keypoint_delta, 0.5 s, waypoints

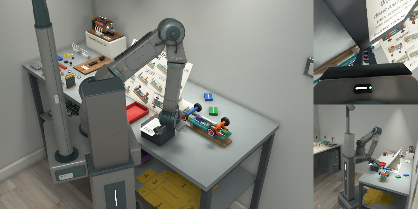R 105 1061 1409, 24 61 75, -62 -50 60, 14. Base. Camera 1134, 0 57 82, 100 0 0

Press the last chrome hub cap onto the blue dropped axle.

R507500507492494509509507492 B500500500
